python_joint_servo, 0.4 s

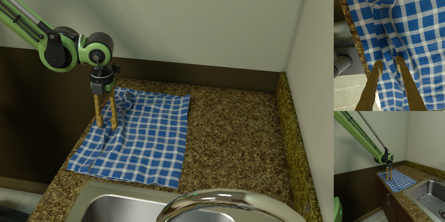R joints -20 24 138 0 91 -75, 613 211 945, -2 0 -100, 99 10 -2, 31. Torso joints 269. Camera 1025 -463 1555, -24 77 -59, 95 30 0
arm.servo_j([-0.357, 0.415, 2.413, -0.002, 1.580, -1.318])
arm.gripper.move(0.031)
torso.move(0.269)

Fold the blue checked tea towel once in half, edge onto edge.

arm.servo_j([-0.355, 0.436, 2.435, -0.002, 1.586, -1.320])
